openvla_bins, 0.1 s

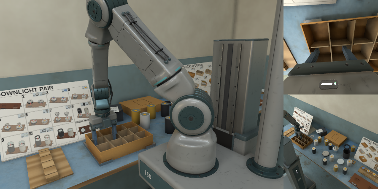R -162 202 880, 4 96 27, 84 -18 51, 78. Base. Camera 469, -3 -96 -27

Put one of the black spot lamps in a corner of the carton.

127 118 125 128 128 128 182 128 128 128
